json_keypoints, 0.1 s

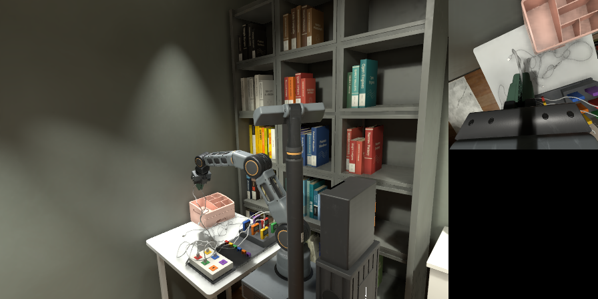R 640 39 308, 45 -9 -89, -22 -98 -1, 3. Base. Camera -495 832 762, 74 -65 -18, -67 -74 -6
{"arm": {"points": [586.8, 50.2, 414.4, 643.0, 50.2, 307.7, 637.9, 27.6, 307.6]}, "base": [0.0, 0.0, 0.000]}

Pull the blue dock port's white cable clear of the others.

{"arm": {"points": [579.7, 85.5, 406.8, 628.6, 76.9, 297.0, 620.3, 58.1, 296.8]}}
